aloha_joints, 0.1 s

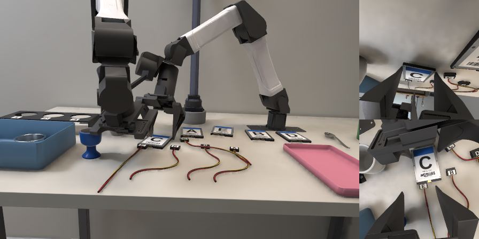R joints 16 33 87 80 77 28, 325 -164 47, -37 12 -92, 25 97 3, 75. L joints 73 30 93 39 117 55, 233 -108 14, 52 -13 -85, 23 97 -1, 75. Camera 938 -71 224, -97 2 -23, 1 100 4
[1.272, 0.518, 1.627, 0.678, 2.044, 0.960, 1.00, 0.279, 0.579, 1.512, 1.391, 1.349, 0.491, 1.00]

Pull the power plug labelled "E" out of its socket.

[1.272, 0.518, 1.627, 0.678, 2.044, 0.960, 1.00, 0.280, 0.581, 1.512, 1.391, 1.350, 0.491, 0.65]
